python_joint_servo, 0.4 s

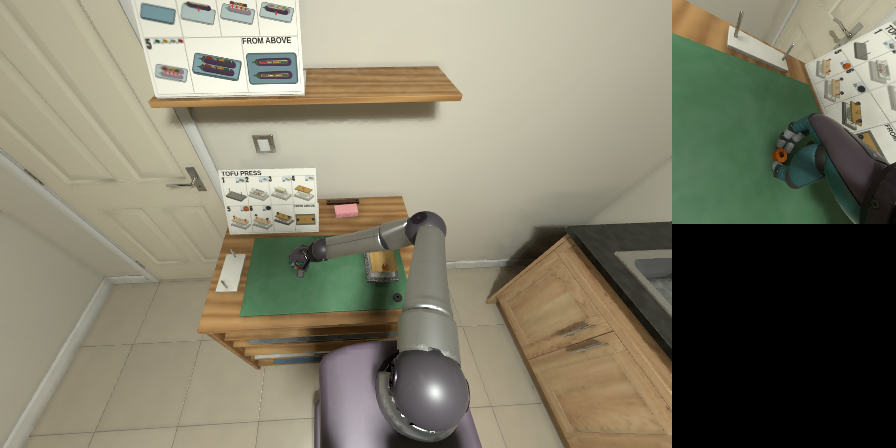R joints 17 95 55 86 -121 21 39, 537 271 25, 0 0 -100, 56 83 0, 20, tips 15 30 124, 23 65 125, 6 66 124, -10 40 65, -21 39 59. Torso joints 913. Base. Camera 20 150 934, 63 -3 -77, -5 -100 0
arm.servo_j([0.299, 1.665, 0.955, 1.496, -2.113, 0.360, 0.674])
arm.gripper.move(0.020)
arm.move_thumb(0.015, 0.030, 0.124)
arm.move_index(0.023, 0.065, 0.125)
arm.move_middle(0.006, 0.066, 0.124)
arm.move_ring(-0.010, 0.040, 0.065)
arm.move_little(-0.021, 0.039, 0.059)
torso.move(0.913)
base.move(0.000, 0.000, 0.000)

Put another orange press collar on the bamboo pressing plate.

arm.servo_j([0.305, 1.651, 0.954, 1.506, -2.102, 0.357, 0.670])
arm.gripper.move(0.000)
arm.move_thumb(0.017, 0.043, 0.121)
arm.move_index(0.023, 0.057, 0.123)
arm.move_middle(0.006, 0.058, 0.122)
arm.move_ring(-0.010, 0.040, 0.061)
arm.move_little(-0.020, 0.040, 0.056)
